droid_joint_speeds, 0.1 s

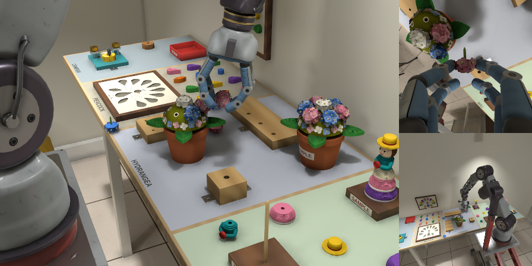R joints -25 32 111 9 49 54, 680 224 169, -22 2 -98, 79 -58 -19, 28, tips 18 -22 147, 18 22 147, -18 18 146, -18 -18 146. Torso joints 449. Base. Camera 304 -577 585, 33 81 -48, 92 -39 -4

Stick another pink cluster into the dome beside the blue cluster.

[-0.27, -0.10, 0.08, 0.20, 0.42, 1.27, 0.89, 0.000, 0.000, 0.000, 0.000, 0.000, 0.000, 0.000, 0.000, 0.000, 0.000, 0.000, 0.000, 0.000, 0.000, 0.000, 0.00]
